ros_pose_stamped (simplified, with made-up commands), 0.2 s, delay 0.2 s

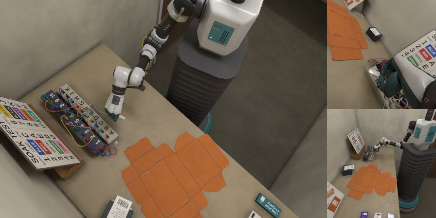R 474 -305 952, 18 -4 -98, 96 20 17, 0, tips 18 39 106, 19 53 108, 6 44 66, -10 42 59, -22 40 54. Base. Camera 821 -30 2041, -41 -7 -91, -39 91 11
pose: {position: {x: 0.4740, y: -0.3054, z: 0.9525}, orientation: {x: 0.632, y: 0.770, z: 0.043, w: 0.084}}
gripper: {position: 0.0000}
thumb: {thumb_x: 0.0176, thumb_y: 0.0386, thumb_z: 0.1061}
index: {index_x: 0.0189, index_y: 0.0532, index_z: 0.1079}
middle: {middle_x: 0.0065, middle_y: 0.0438, middle_z: 0.0663}
ring: {ring_x: -0.0102, ring_y: 0.0418, ring_z: 0.0591}
little: {little_x: -0.0217, little_y: 0.0404, little_z: 0.0537}
base: {forward: 0.0000, left: 0.0000, turn_left: 0.000}

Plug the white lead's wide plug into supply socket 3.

pose: {position: {x: 0.4869, y: -0.3214, z: 0.9745}, orientation: {x: 0.516, y: 0.838, z: 0.008, w: 0.175}}
thumb: {thumb_x: 0.0177, thumb_y: 0.0412, thumb_z: 0.1049}
index: {index_x: 0.0191, index_y: 0.0510, index_z: 0.1067}
middle: {middle_x: 0.0064, middle_y: 0.0439, middle_z: 0.0666}
ring: {ring_x: -0.0104, ring_y: 0.0415, ring_z: 0.0586}
little: {little_x: -0.0210, little_y: 0.0406, little_z: 0.0532}
base: {forward: -0.0001, left: 0.0000, turn_left: 0.000}
